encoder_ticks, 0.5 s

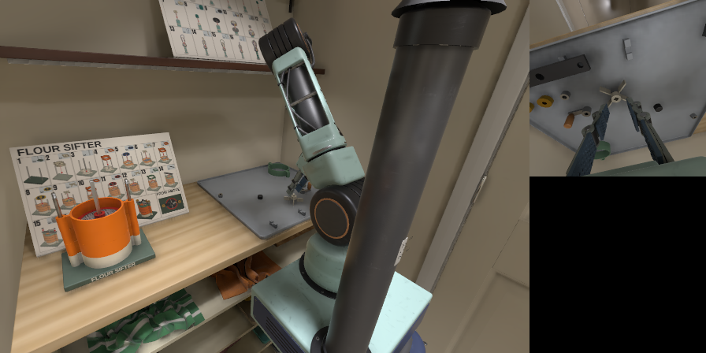R joints 1 39 -57 120 82 50 -110, 432 -301 61, 44 0 -90, 1 100 0, 41. Torso joints 346. Base. Camera -167 374 499, 70 -59 -40, -63 -78 6
2060,2492,1405,3419,2977,2618,796,41,346,0,0,2048

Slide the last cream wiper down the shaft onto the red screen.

2076,2522,1424,3423,3022,2618,757,41,345,0,0,2048
